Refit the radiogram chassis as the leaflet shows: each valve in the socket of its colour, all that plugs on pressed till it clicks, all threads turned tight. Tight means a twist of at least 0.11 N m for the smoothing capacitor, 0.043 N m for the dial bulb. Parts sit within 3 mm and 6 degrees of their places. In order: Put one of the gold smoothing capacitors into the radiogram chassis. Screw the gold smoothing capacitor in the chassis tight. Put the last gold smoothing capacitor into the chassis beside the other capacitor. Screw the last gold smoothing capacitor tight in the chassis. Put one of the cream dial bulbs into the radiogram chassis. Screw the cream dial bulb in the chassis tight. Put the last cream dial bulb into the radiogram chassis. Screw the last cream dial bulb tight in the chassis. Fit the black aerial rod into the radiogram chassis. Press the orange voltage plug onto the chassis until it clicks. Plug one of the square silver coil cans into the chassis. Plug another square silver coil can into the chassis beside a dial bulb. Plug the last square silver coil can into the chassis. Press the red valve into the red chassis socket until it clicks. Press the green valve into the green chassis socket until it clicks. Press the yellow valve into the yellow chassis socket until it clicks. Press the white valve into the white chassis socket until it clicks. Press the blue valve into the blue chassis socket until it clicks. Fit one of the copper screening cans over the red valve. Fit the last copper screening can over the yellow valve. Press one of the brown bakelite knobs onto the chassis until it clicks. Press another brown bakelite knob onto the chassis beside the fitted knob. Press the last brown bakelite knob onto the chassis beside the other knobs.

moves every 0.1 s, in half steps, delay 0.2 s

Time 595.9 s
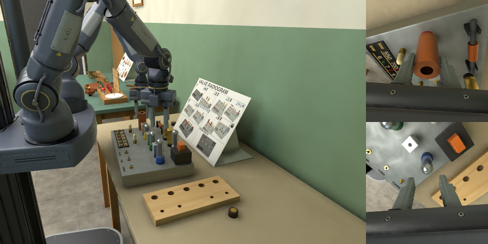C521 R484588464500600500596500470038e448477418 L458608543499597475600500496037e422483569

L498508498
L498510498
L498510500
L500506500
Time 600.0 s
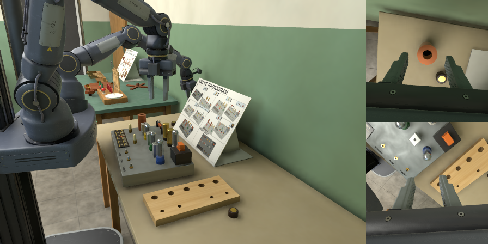C521 R484563464500600500596500470038e435470413 L520610617522597511547500412058e441519585

hold
L500528498
L502556500
L504568502e514556506
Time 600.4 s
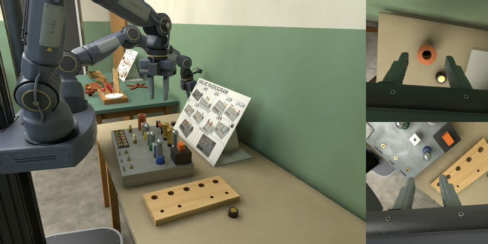C521 R484563464500600500596500470038e435470413 L520609617522597511547500412058e441519585

L506556502e510550504
L502532500
hold
hold
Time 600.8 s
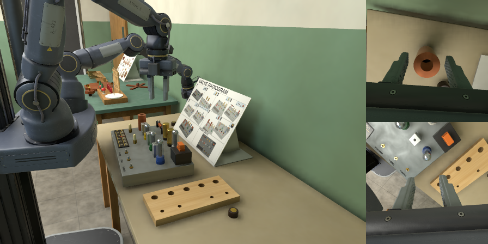C521 R485563465500600500596500470038e435470413 L522623618522597511547500412058e444529585

L498498498502500500470
hold
L500498498500500500500
hold
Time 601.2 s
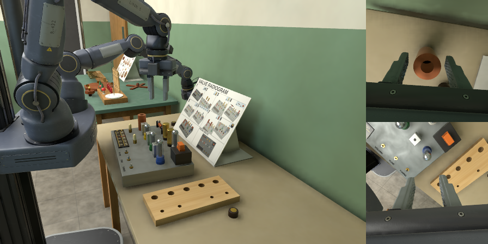C521 R484563464500600500596500470038e435470413 L522623618522597512547500412058e444530585

hold
hold
hold
hold
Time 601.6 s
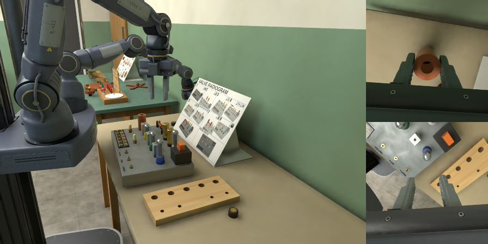C521 R484563464500600500596500470038e435471413 L522623618522597512547500412038e444530585

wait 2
L494466492500502500500
L490432484500506500500
L480402464500512500500
L470388442500520500500
L460380426500526500500
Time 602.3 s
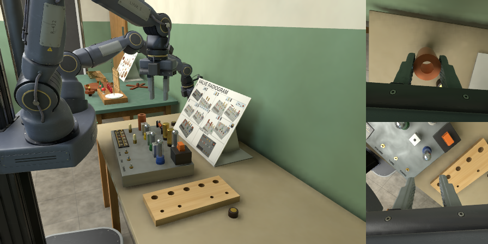C521 R485563465500600500596500470038e435470413 L521619617522597512546500411037e442524585

L454390416500532500500
L446414400500538502500
L440438384498542502500
L434462372498546502500e442440486
